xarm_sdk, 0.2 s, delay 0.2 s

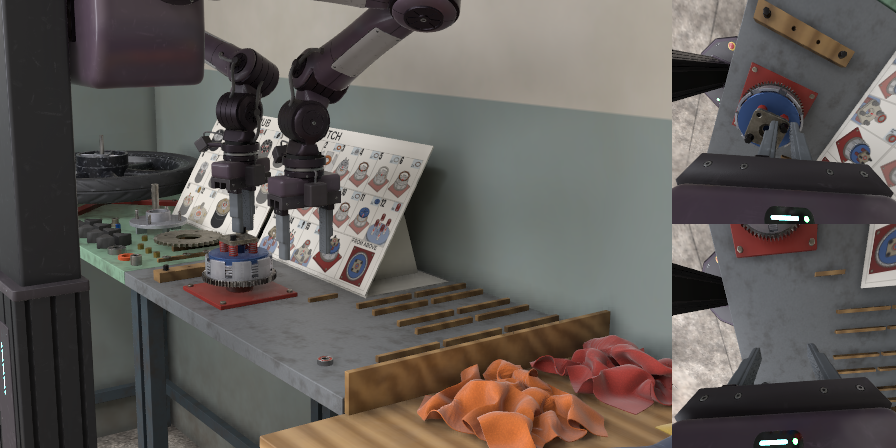R 288 -126 130, 0 0 -100, 100 0 0, 66. L 306 125 123, 0 -1 -100, 94 33 0, 17. Base. Camera -521 -1466 508, 53 82 -21, 84 -54 0
right.set_servo_cartesian([287.8, -126.1, 130.3, 179.8, -0.2, 90.2])
right.set_gripper_position(508)
left.set_servo_cartesian([306.3, 124.8, 123.1, -180.0, 0.4, 109.5])
left.set_gripper_position(128)
base.move(0.0, 0.0, 0.0)

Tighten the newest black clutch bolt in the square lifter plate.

right.set_servo_cartesian([287.9, -126.0, 130.6, 179.8, -0.2, 90.2])
left.set_servo_cartesian([305.8, 125.4, 123.2, -179.8, -0.1, 161.2])
left.set_gripper_position(0)
base.move(0.1, 0.0, 0.0)
